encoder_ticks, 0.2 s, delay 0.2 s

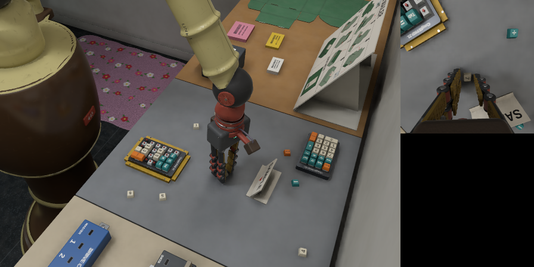R joints 6 33 37 80 0 30 -150, 618 -65 26, -1 0 -100, 59 81 0, 28. Torso joints 290. Base. Camera 708 -622 779, -18 65 -74, 96 27 0
2120,2426,2469,2960,2047,2386,337,28,290,0,0,2048

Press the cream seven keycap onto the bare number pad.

2120,2426,2468,2960,2047,2387,333,10,290,0,0,2048
